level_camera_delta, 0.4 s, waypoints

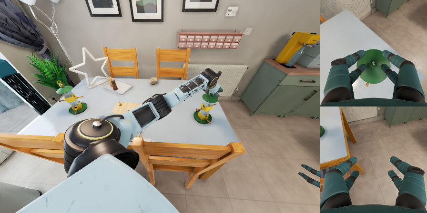R 646 507 122, 28 67 69, 93 0 -37, 71, tips 19 -44 131, 19 44 131, -19 43 131, -19 -44 131. L 352 422 589, 49 74 46, 67 1 -74, 36, tips 19 26 131, 19 -26 131, -19 -26 131, -19 26 131. Base. Head 49 43. Camera 687, 0 69 73, 100 0 0

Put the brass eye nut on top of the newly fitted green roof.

R500500500500500500501t500500500i500500500m500500500r500499500 L483477485500500500499t500500500i500500500m500500500r500500500 B500500500
